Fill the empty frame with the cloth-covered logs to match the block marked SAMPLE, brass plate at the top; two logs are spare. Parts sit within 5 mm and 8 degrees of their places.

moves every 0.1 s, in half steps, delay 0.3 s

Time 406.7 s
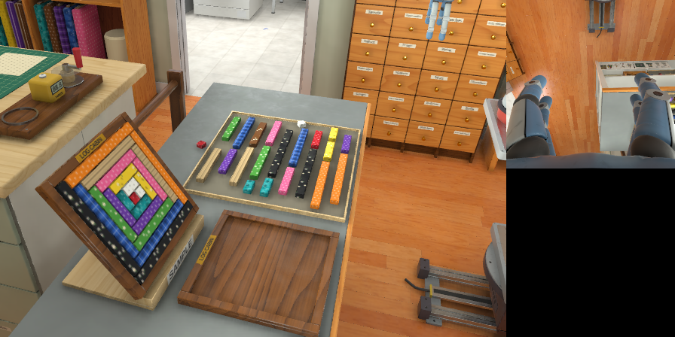C535 R643620623500600499473499404126t518426647i518574647m482574647r482426647e711518571

hold
B501500503
B505500511
B511500523
B516500536
B521499548
B526498557
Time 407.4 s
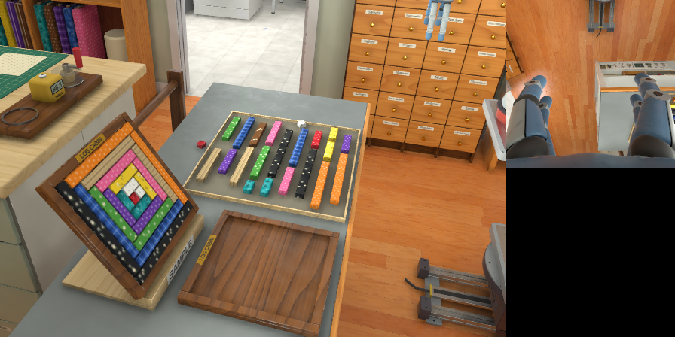C535 R640620621500600499475499403126t518426647i518574647m482574647r482426647e710518570

B531497566
B534496573
B536493578
B537491582
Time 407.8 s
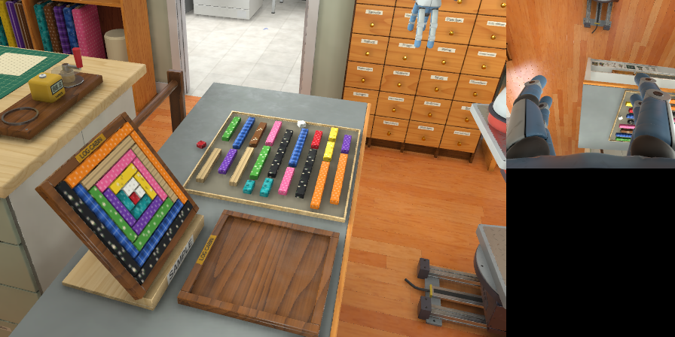C535 R623620603500600499489499401126t518426647i518574647m482574647r482426647e701518563

B538489584
B537486584
B535484581
B533484577
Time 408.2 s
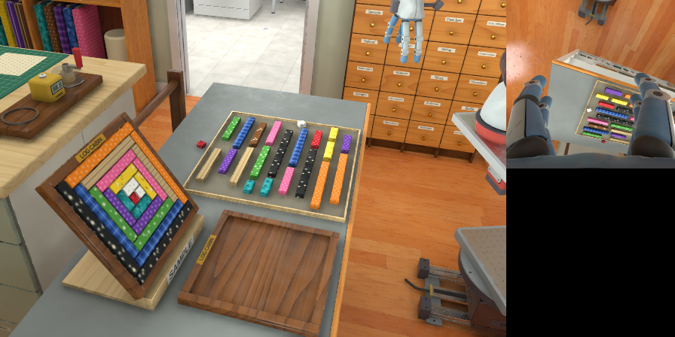C535 R599620568500600499514499401126t518426647i518574647m482574647r482426647e683518548

B529483572
B525483565
B520485556
B516488545
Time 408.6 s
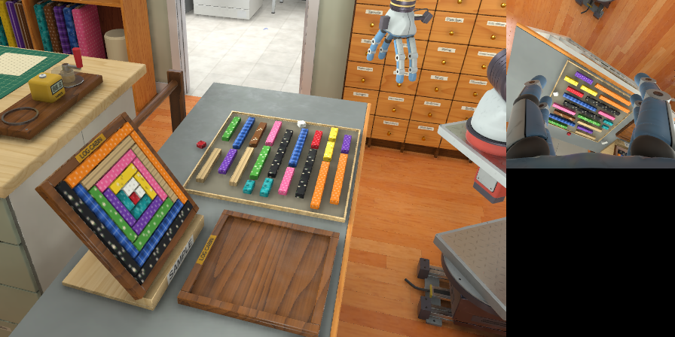C535 R588620542501600500533499406126t518426647i518574647m482574647r482426647e674518539

B511490534
B507493522
B503497510
hold
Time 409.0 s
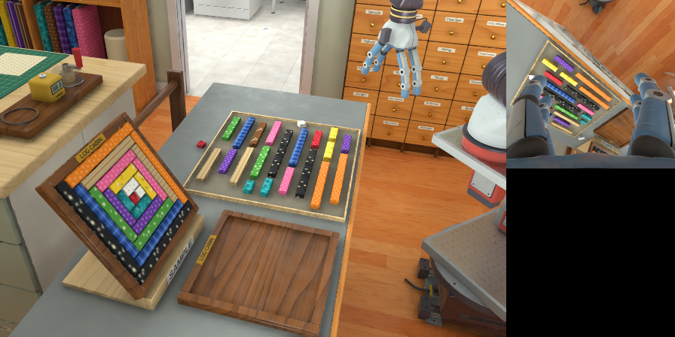C535 R583620521501600500547499412126t518426647i518574647m482574647r482426647e669518531

hold
hold
hold
hold
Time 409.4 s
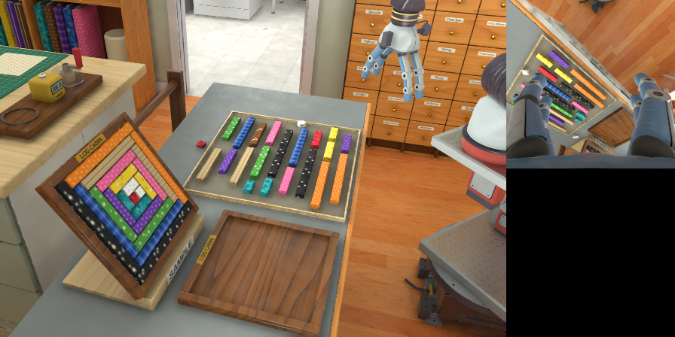C535 R583620518501600499550499413126t518426647i518574647m482574647r482426647e668518529

R500504500
R498514499e498514499
R498532499e497532496
R498548499e498544495
R500556500e496546495
R500552500e497544496
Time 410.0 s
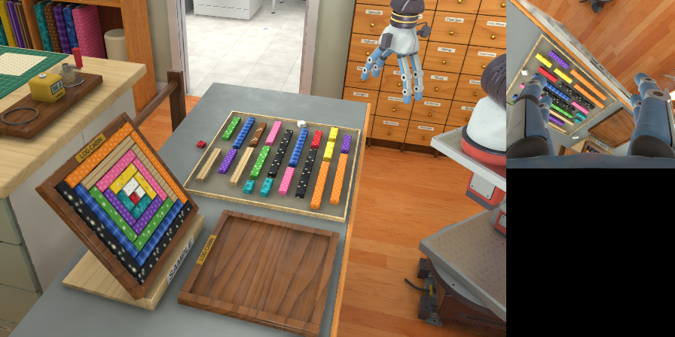C535 R583622518500600499550499413126t518426647i518574647m482574647r482426647e668519529

R500544500e500544496
R502542501e502544496
R502542501e504544497
R502532501e508544498
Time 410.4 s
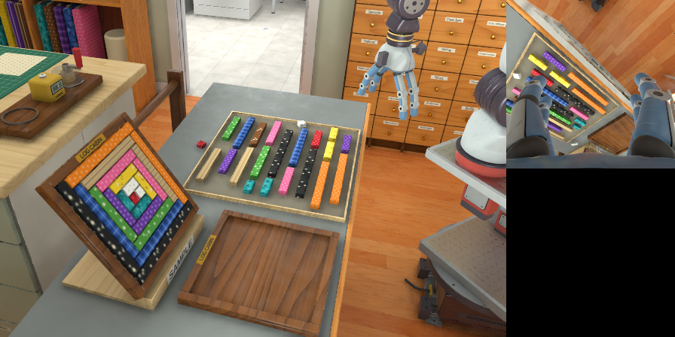C535 R582633518500600499550499413126t518426647i518574647m482574647r482426647e667528528

Re508528498
hold
hold
hold
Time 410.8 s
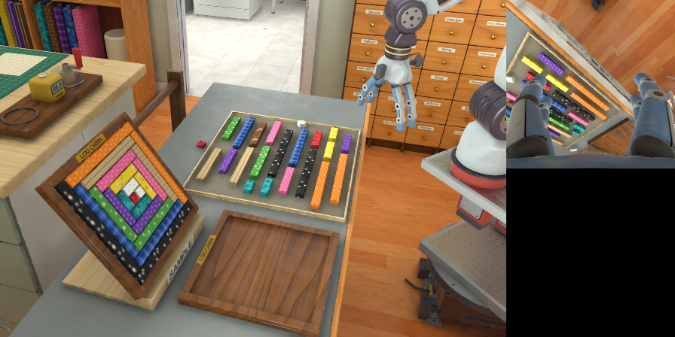C535 R583641518501600499550499413126t518426647i518574647m482574647r482426647e668538528

hold
hold
hold
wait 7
R497500501500504500500t500502500i500499500m500499500r500501500
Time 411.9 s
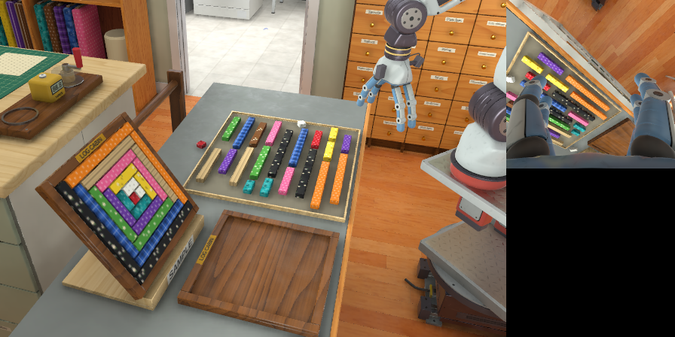C535 R583640518500600499550499413126t518426647i518574647m482574647r482426647e668538528

R493500501498508499500t500505500i500495500m500495500r500505500
R483500498496516500500t500508500i500492500m500492500r500508500
R474502497496524500500t500510500i500490500m500490500r500510500
R466502500494532499500t500510500i500490500m500490500r500510500
R463502500495538497500t500507500i500490500m500490500r500510500
R461502501493540496500t500505500i500489500m500489500r500511500
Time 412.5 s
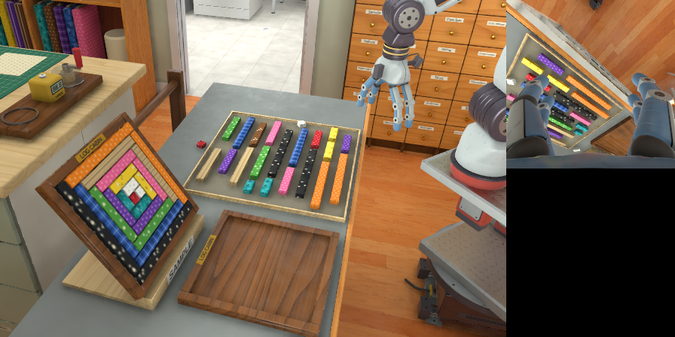C535 R580640517501600497543497410117t518433647i518567647m482567647r482433647e665538527

R461502501492538498500t500505500i500489500m500489500r500511500
R461502501492538498500t500506500i500489500m500489500r500511500
R461504501493538496500t500507500i500489496m500489496r500511496
R460504503493540496500t500508499i500489491m500489491r500511491
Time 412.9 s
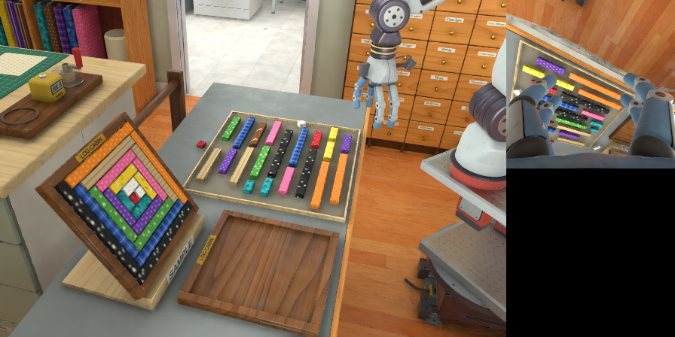C535 R574641517502600494521494402097t518442647i518555647m482555647r482445647e658538527

R459506505493540496500t500508499i500490488m500490488r500510488
R460506506493538496500t500509495i500491487m500491487r500509487
R458506506493538496500t500509492i500491492m500491492r500509492
R459506507493538496500t500509489i500496496m500496496r500504496
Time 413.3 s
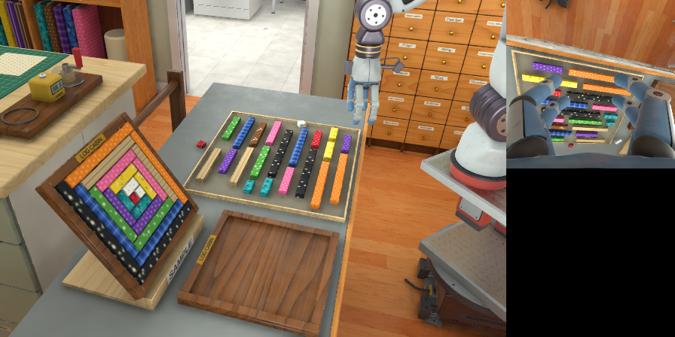C535 R566641518502599488493488401073t518451647i518540643m482540643r482460643e650538527

R459508507493538496500t500509489i500497499m500497499r500503499
R459508507493538496500t500509493i500497500m500497500r500503500
R458510509494538494500t500506499i500497499m500497499r500503499
R457510511492538493500t500503503i500488496m500488496r500512496
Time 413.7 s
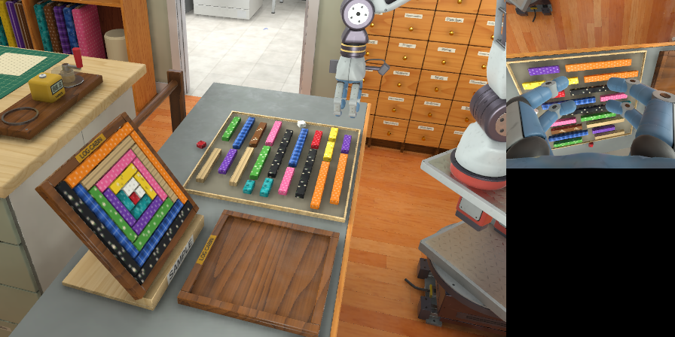C535 R556643519501598482463484408049t518465636i518529631m482529631r482471631e640540528

R459510512492538493500t500496500i500499500m500499500r500501500
R461510513492538493500t500499497
R461512513492538493500t500501497
R458512514492538493500
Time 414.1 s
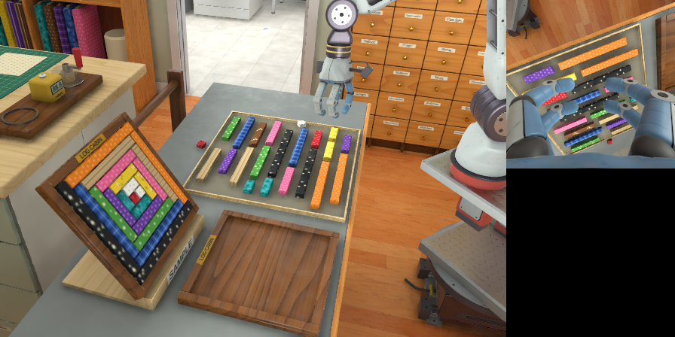C535 R548645520500597477440482422034t518472634i518522629m482522629r482478629e632542529

R460512515492538493500t500502499
R460512515492538493500t500502500
R459514516492538493500t500502500
R461514517490538492500
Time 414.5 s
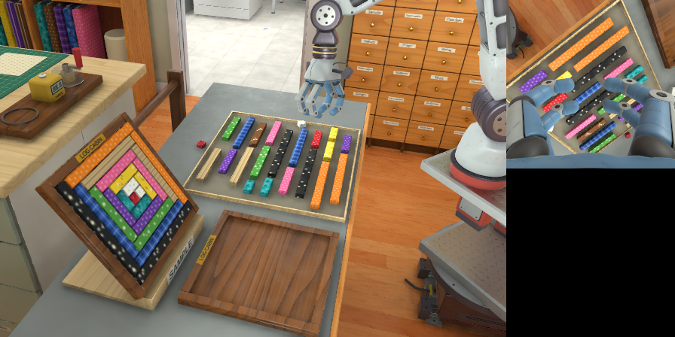C535 R540647522499596473422482440038t518471631i518526630m482526630r482474630e626544531

R462514520490538492500
R462514520490538492500
R462516520491538491500
R462516520491538491500
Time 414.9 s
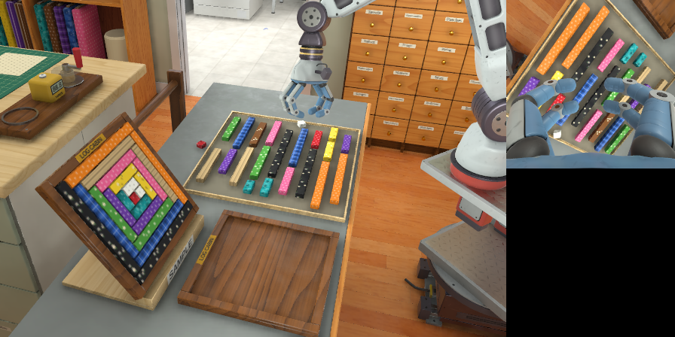C535 R532649526496595468408484464036t518474631i518526630m482526630r482474630e618547534

R462516520491538491500
R462516523491538491500
R464520524490536490500
R468518521490532492500
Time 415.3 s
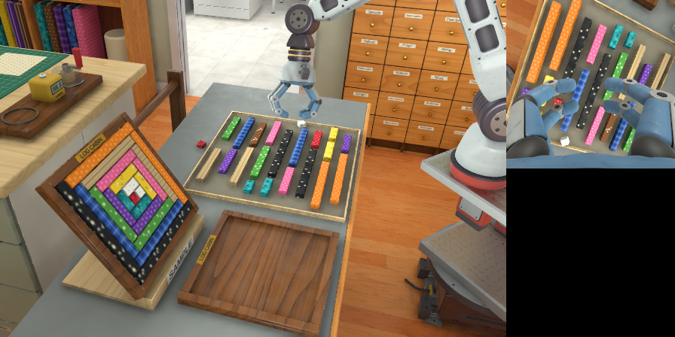C535 R524652529494593463401489490036t518474631i518526630m482526630r482474630e611551537

R472514519492528493500
R481508514496520495500
R489506508496512498500
R495504504498506499500
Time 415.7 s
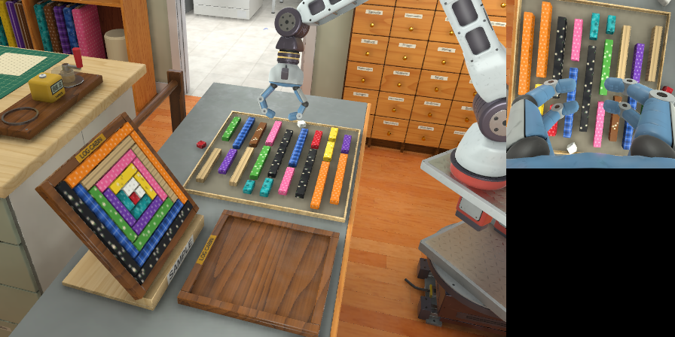C535 R516656534490591459402497518036t518474631i518526630m482526630r482474630e604556541

hold
hold
hold
hold
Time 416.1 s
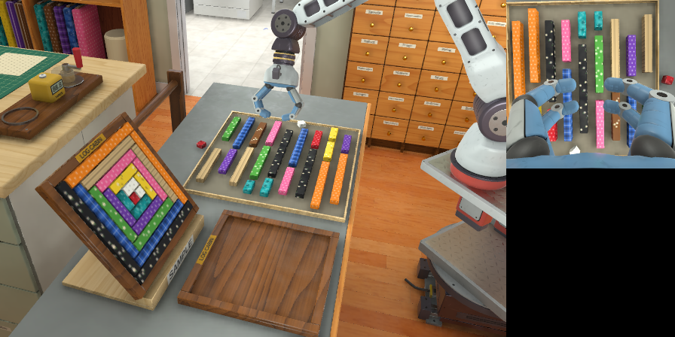C535 R514657536488590458403500526036t518474631i518526630m482526630r482474630e603557542

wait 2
R505500491
R511504481
R516522470
R517544468
R513564477
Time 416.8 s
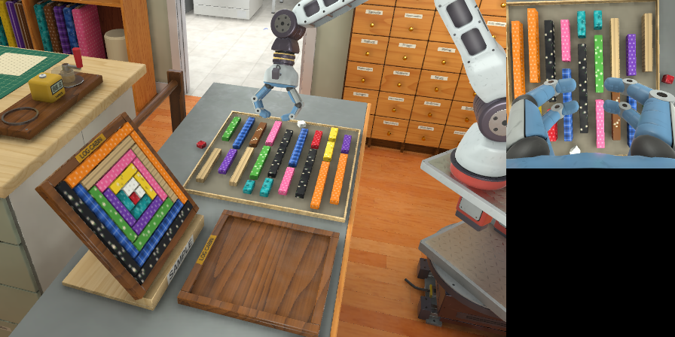C535 R514657535488590458404500526036t518474631i518526630m482526630r482474630e603556541

R507568488
R503556495
R501532498
R502516501
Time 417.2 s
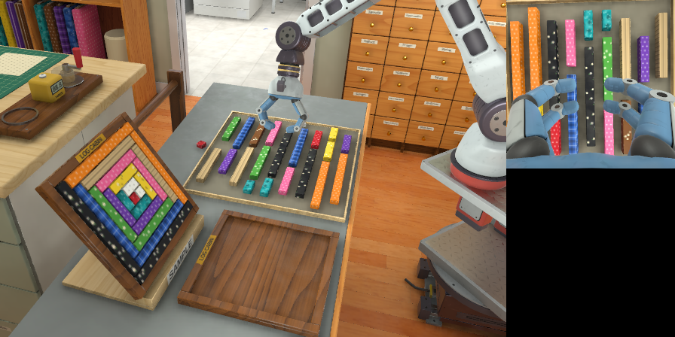C535 R517665530488590458404500526036t518474631i518526630m482526630r482474630e602557540

R502508501
hold
hold
hold
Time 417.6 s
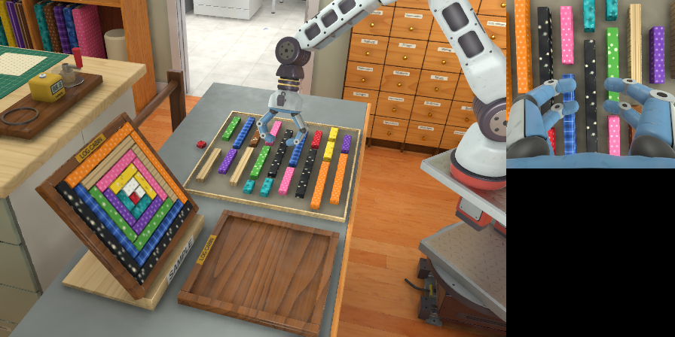C535 R517673529488590458404500526036t518474631i518526630m482526630r482474630e599560541

R498500499
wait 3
R499516502t500503500i500497500m500497500r500503500
R499530502t500505500i500495500m500495500r500505500
R499536502
R500528500t500503500i500495500m500495500r500505500
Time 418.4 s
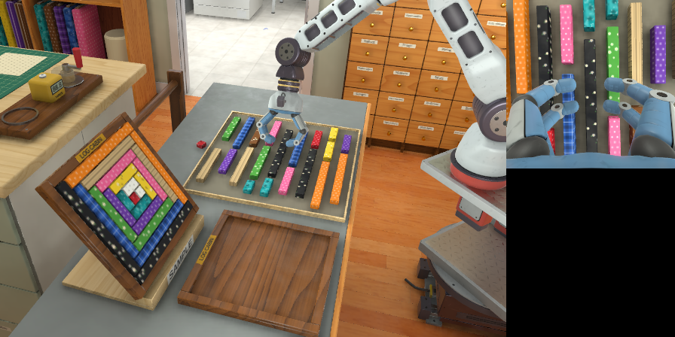C535 R517674529488590458404500526036t518474631i518526630m482526630r482474630e599560541

R500518500t500502500i500495500m500495500r500505500
R500508500t500502500i500495500m500495500r500505500
Rt500503500i500495500m500495500r500505500
Rt500504500i500495500m500495500r500505500
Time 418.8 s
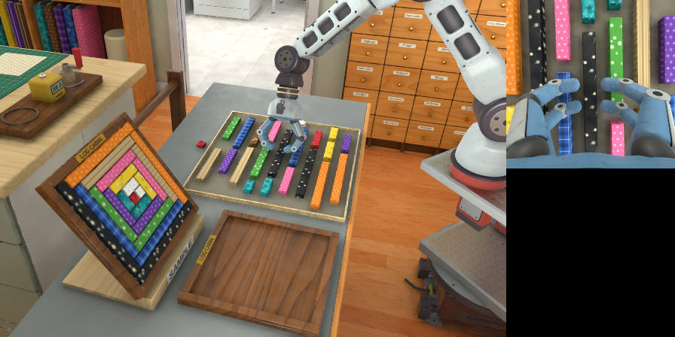C535 R517680529489590458404500526026t518479631i518521630m482521630r482479630e596562541

Rt500504500i500495500m500495500r500505500
Rt500504500i500495500m500500499r500500499
Rt500504500i500495500m500500499r500500499
Rt500504500i500495500
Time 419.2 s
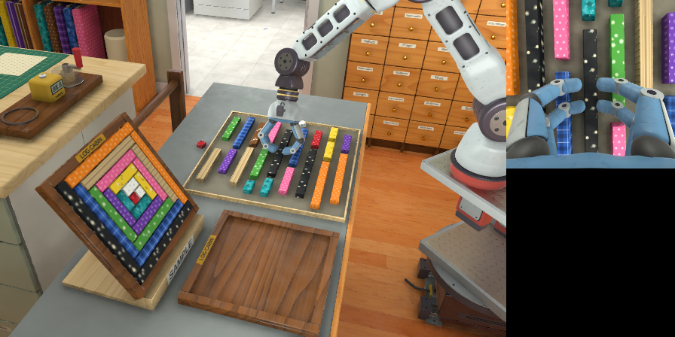C535 R517681529488590458404500526017t518482631i518515630m482516631r482484631e595563541

Rt500504500i500495500
Rt500504500i500495500
Rt500504500
Rt500504500
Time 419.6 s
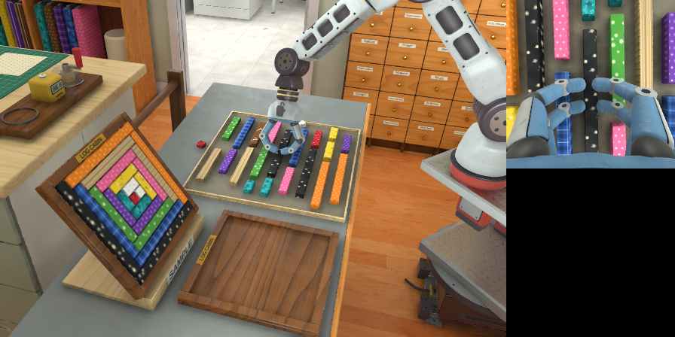C535 R517681529488590458404500526006t518487631i518509631m482516631r482484631e595563541

Rt500504500
Rt500504499
Rt500501498i500496498m500497499r500503499
hold
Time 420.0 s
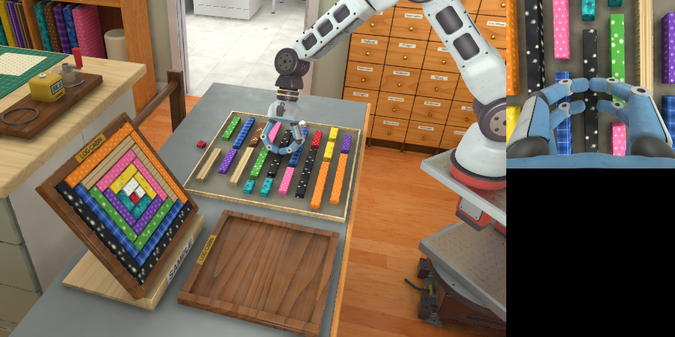C535 R517681529488590458404500526000t518492631i518505631m482516631r482484631e595563541

Rt500501498i500495497m500496498r500504498
R500492500
R501480498i500496498
R501462485
R501450464
R504452434
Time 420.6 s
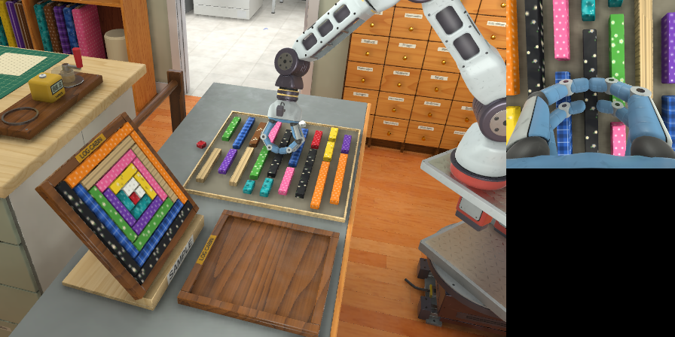C535 R517680529488590458404500526000t518492631i518504630m482516631r482484631e595563541

R506466410
R507480392t500501499i500497499
R507490387
R507496387497500501500i500497498
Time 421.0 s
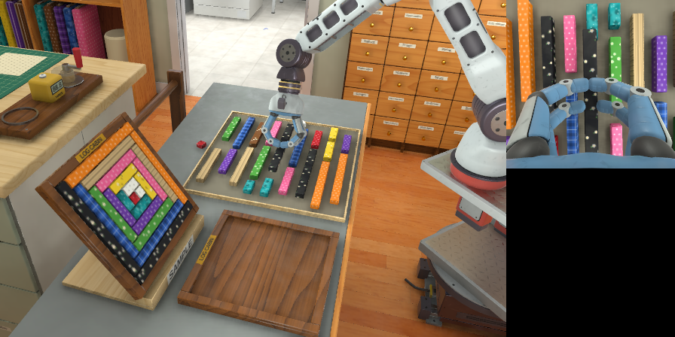C535 R518672523488590458404500526000t518492631i518504630m482516631r482484631e600558537

R509498388
R509498388
R508498386
R508500386
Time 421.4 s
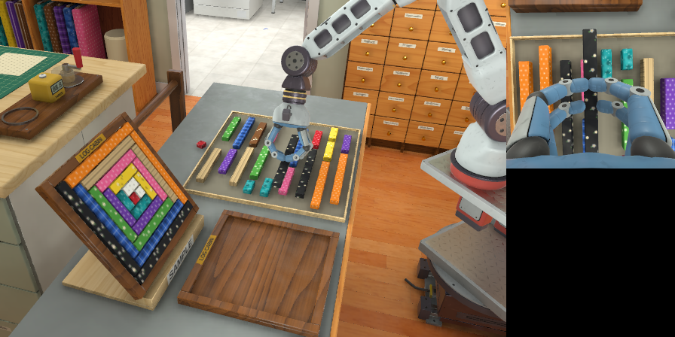C535 R519669500489590458404500526000t518491631i518504631m482516631r482484631e603556527

R507500387
R507500387
R505498387499502502500i500498499
R507498387
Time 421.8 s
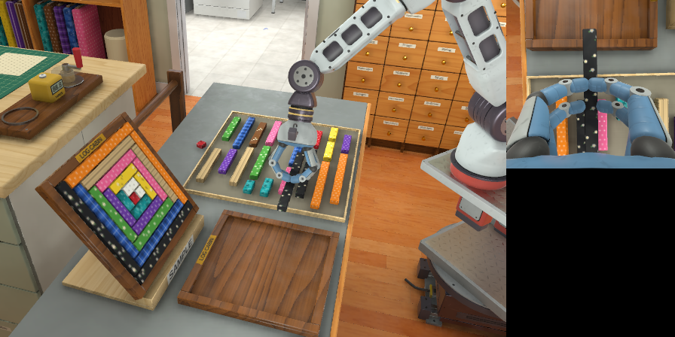C535 R521669477488590458404500526000t518491631i518504630m482516631r482484631e604556517

R507498387
R507500387t500501499
R508500386
R507502387
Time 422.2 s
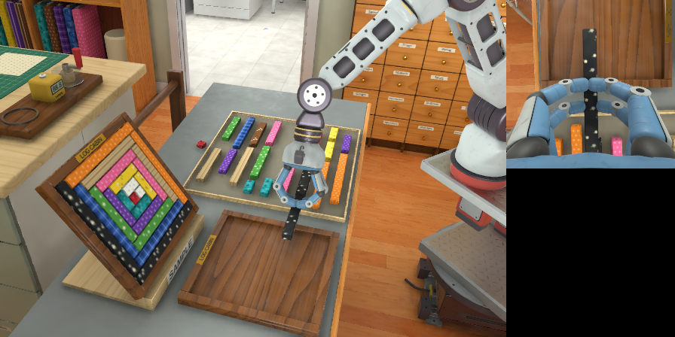C535 R523669451488590458404500527000t518491631i518504630m482516631r482484631e604558504

R507502387
R507508396
R506510410
R504514438
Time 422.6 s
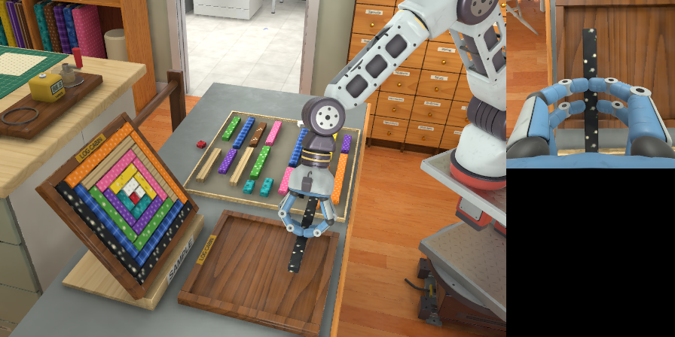C535 R525669431488590458404500527000t518491630i518504630m482516631r482484631e603561495

R502514467
R501510487
R501506494
hold
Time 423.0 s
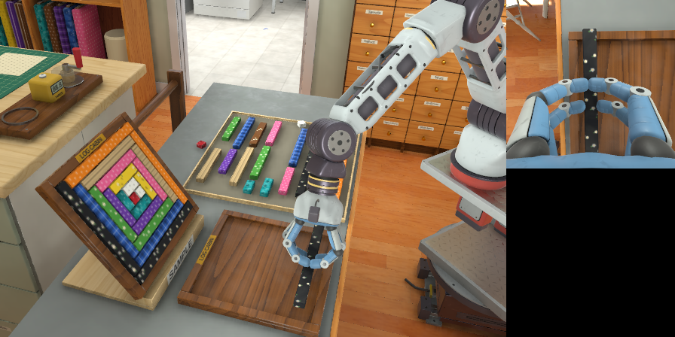C535 R527671412488590458404500527000t518491630i518504630m482516631r482484631e602567486

hold
R500500500
hold
hold
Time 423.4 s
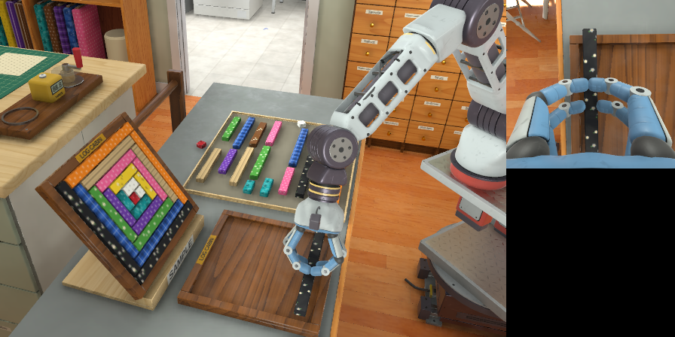C535 R527672411488590458404500527000t518491630i518504630m482516631r482484631e601568485

R506510506497502501500
R513518509495502502500
R511520509
R508516502
R504512500
R504506500
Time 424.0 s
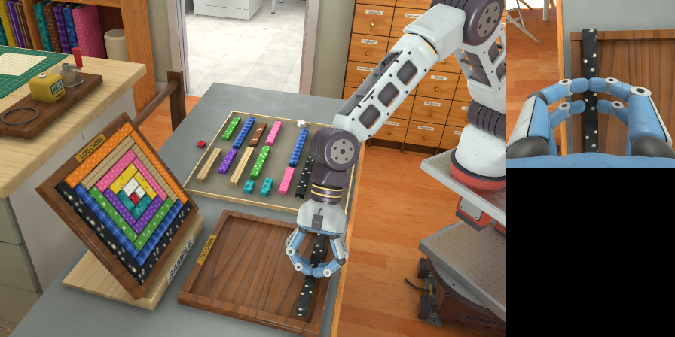C535 R528675412487589456404500528000t518491630i518504630m482516631r482484631e601567485

R503504504
R503502506
R503504506503500499500
R504508502505500498500
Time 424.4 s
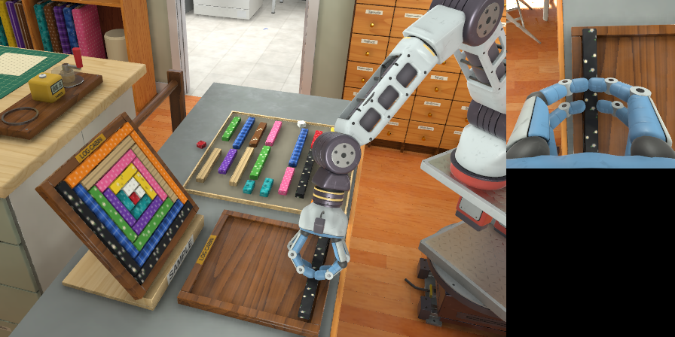C535 R529677412487589455404500528000t518491630i518504630m482516631r482484631e601568485

R504510497505500498500
R504508497505500498500
R504504497
R503504499
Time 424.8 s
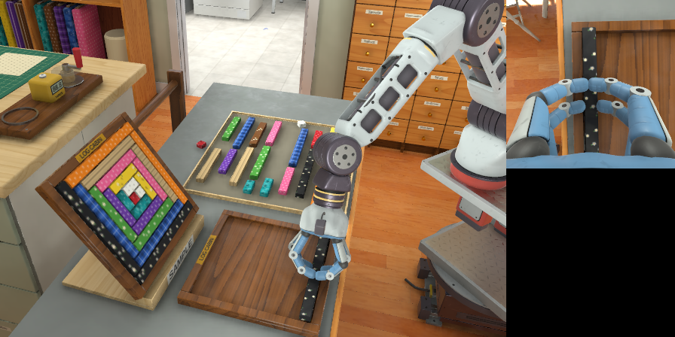C535 R530678413487590457404500528000t518491630i518504630m482516631r482484631e601568485

Rt500502499r500504499
hold
hold
Rt500500499i500500499m500496499r500502499
R502502501t500492500i500510500m500502499r500497499
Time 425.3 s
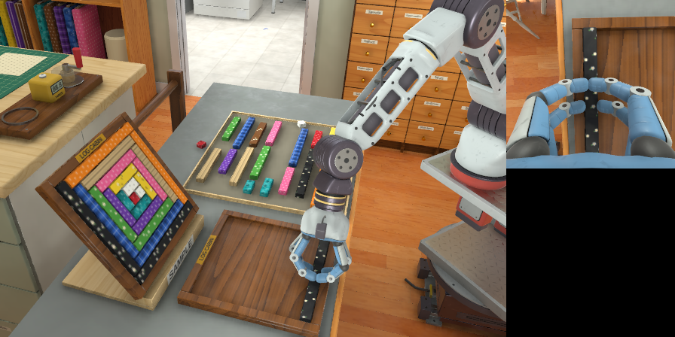C535 R530679412488590459404500528000t518491630i518504630m482517631r482485631e601568484

R502500501t500485501i500520501m500507500r500491500
R500496500t500483502i500521501m500509500r500489501
R499484502
R501474507
R505464532t500499500r500498500
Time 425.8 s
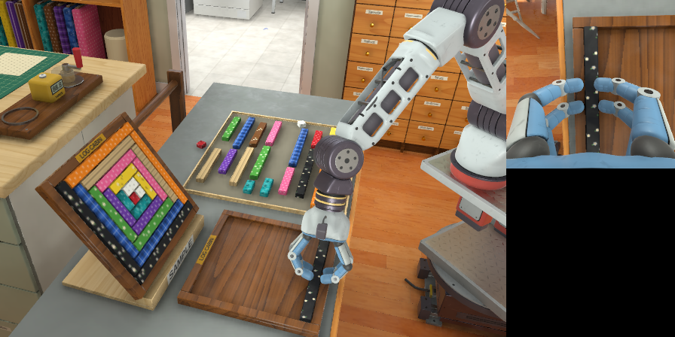C535 R531679412488590459404500528027t518477631i518520631m482522631r482478630e601568484

R508460559t500501499i500500499
R513464589
R517478605t500501499
R519490615501498498500
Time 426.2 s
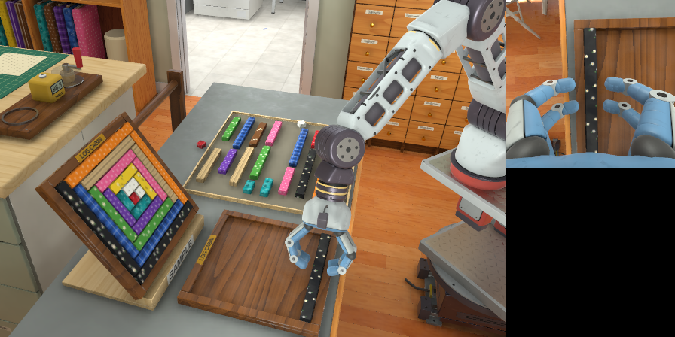C535 R531674417488590459404500528038t518472632i518527631m482526631r482474631e603565486

R519496618
R519498618
R519498618
R519500615
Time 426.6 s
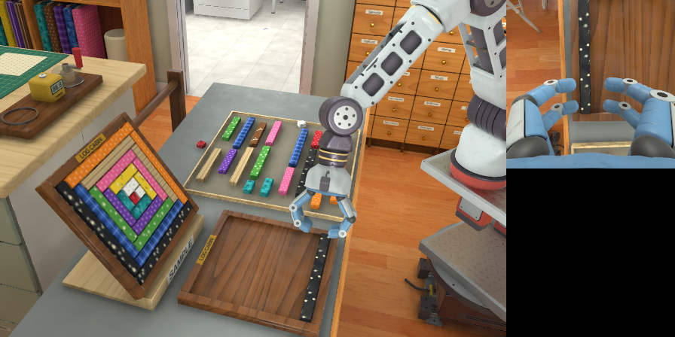C535 R535669441488590459404500527036t518474631i518526630m482526631r482474631e610555501

R519502615500498500500
R520504616
R519506615
R517510605
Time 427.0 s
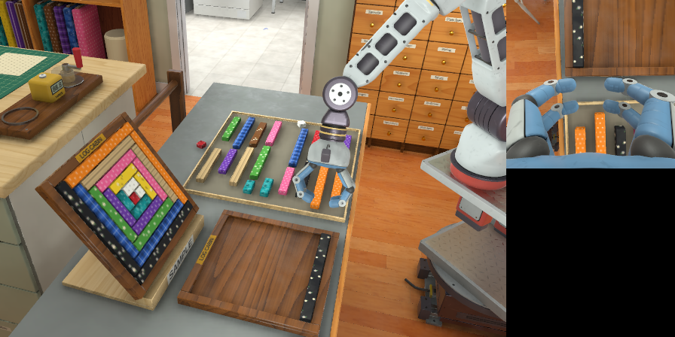C535 R538669462488590458404500527036t518474631i518526630m482526631r482474631e613551510

R514514590
R511518559
R506516531
R502512513
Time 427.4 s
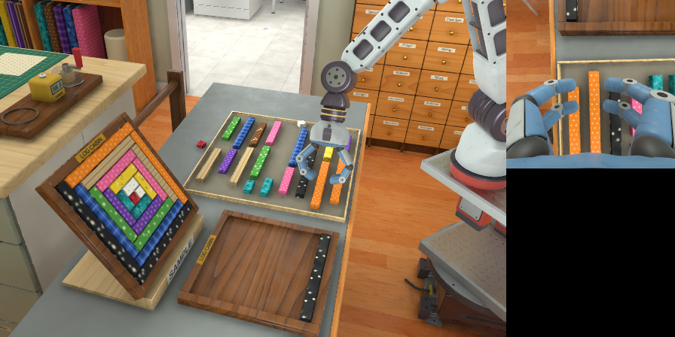C535 R541670484488590458404500527036t518474631i518526630m482526631r482474631e616548520

R501506507
R499504502
hold
hold
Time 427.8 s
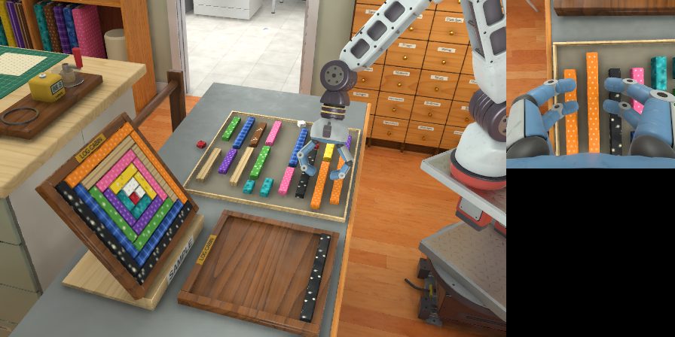C535 R542673491488590458404500527036t518474631i518526630m482526631r482474631e615549523

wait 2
R498514504t500503500i500497501m500496500r500504500
R494530506498498499500t500505500i500495501m500495500r500505500
R495536504i500495500m500495500r500505500
R499530502t500503500i500495500m500495500r500505500
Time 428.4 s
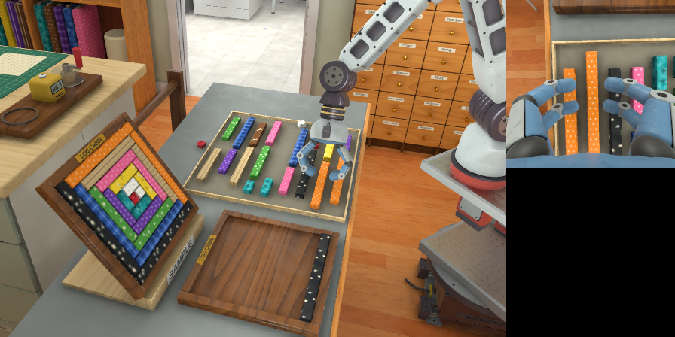C535 R542673491488590458404500527036t518474631i518526630m482526631r482474631e615549523

R502518501t500502500i500495500m500495500r500505500
R500510500t500502500i500495500m500495500r500505500
Rt500503500i500495500m500495500r500505500
Rt500504500i500495500m500495500r500505500
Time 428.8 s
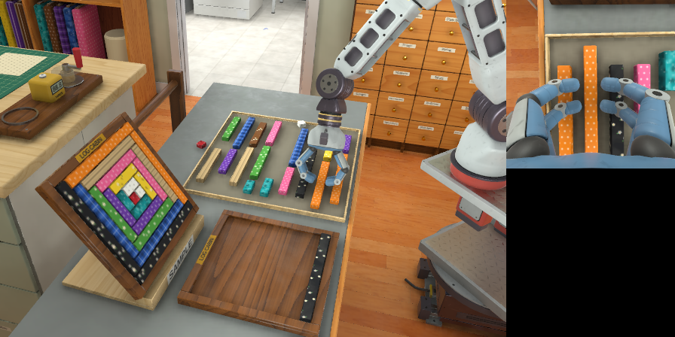C535 R541679492489590457403500526026t518478631i518521631m482521631r482479631e610551523

Rt500504500i500495500m500498500r500505500
Rt500504500i500495500m500500499r500500499
Rt500504500i500495500m500500499r500500499
Rt500504500i500495500
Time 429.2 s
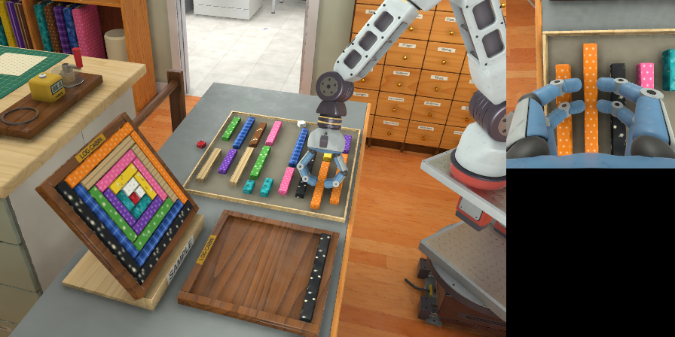C535 R541681492489590457403500526017t518482631i518515631m482516631r482484631e609552523

Rt500504500i500495500
Rt500504500i500495500
Rt500504500
Rt500504500
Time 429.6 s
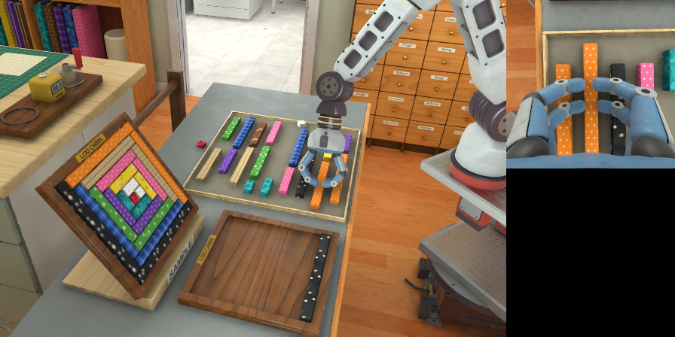C535 R541681492489590457403500526006t518487631i518509631m482516631r482484631e609552523

Rt500504500
Rt500504499
Rt500501498i500496498m500497499r500503499
Ri500495497m500496498r500504498
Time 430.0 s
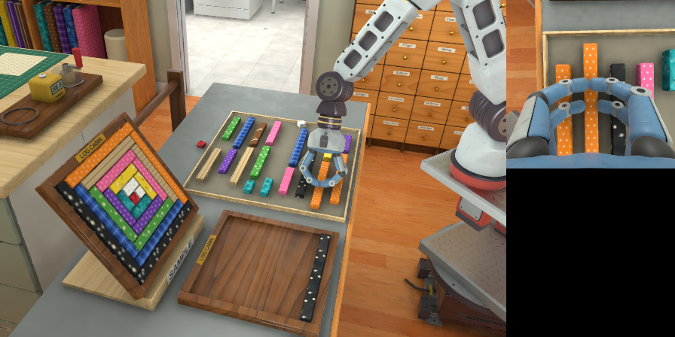C535 R541681492489590457403500526000t518491631i518505631m482516631r482484631e609552523

Rt500501498i500494497r500505498
R500494500
R500486500
R497472496500496500500m500495498
R492462489502488501500
R487458477500480500500
